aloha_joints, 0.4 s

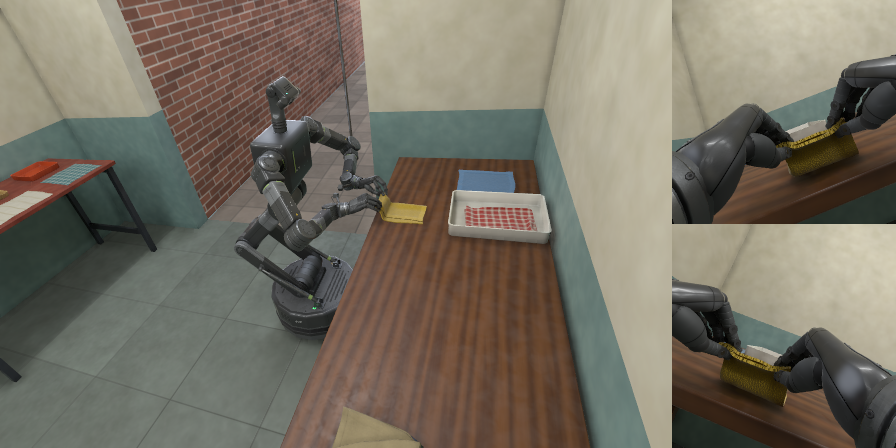R joints 57 40 -104 121 -56 -74 120, 453 -40 69, 77 40 -50, 54 0 84, 0, tips 15 37 125, 23 52 126, 2 53 126, -13 47 121, -28 49 109. L joints 42 44 -86 121 -61 -62 114, 453 54 69, 77 -40 -50, -54 0 -84, 0, tips 11 -39 125, 22 -51 126, 2 -53 127, -12 -44 120, -28 -49 109. Torso joints 252. Base. Camera 818 -1388 986, -33 75 -58, 94 31 -13
[0.725, 0.763, -1.496, 2.118, -1.058, -1.088, 1.996, 0.00, 0.011, -0.039, 0.125, 0.022, -0.051, 0.126, 0.002, -0.053, 0.127, -0.012, -0.044, 0.120, -0.028, -0.049, 0.109, 0.997, 0.701, -1.814, 2.106, -0.983, -1.295, 2.091, 0.00, 0.015, 0.037, 0.125, 0.023, 0.052, 0.126, 0.002, 0.053, 0.126, -0.013, 0.047, 0.121, -0.028, 0.049, 0.109, 0.252, 0.000, 0.000, 0.000]

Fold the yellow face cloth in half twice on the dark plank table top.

[0.836, 0.771, -1.428, 2.171, -0.707, -1.046, 1.867, 0.00, 0.019, -0.076, 0.106, 0.018, -0.029, 0.115, 0.005, -0.038, 0.119, -0.012, -0.044, 0.120, -0.028, -0.050, 0.109, 1.100, 0.733, -1.732, 2.161, -0.687, -1.200, 2.025, 0.00, 0.020, 0.075, 0.106, 0.019, 0.030, 0.116, 0.005, 0.041, 0.120, -0.013, 0.048, 0.122, -0.028, 0.049, 0.109, 0.252, 0.000, 0.000, 0.000]
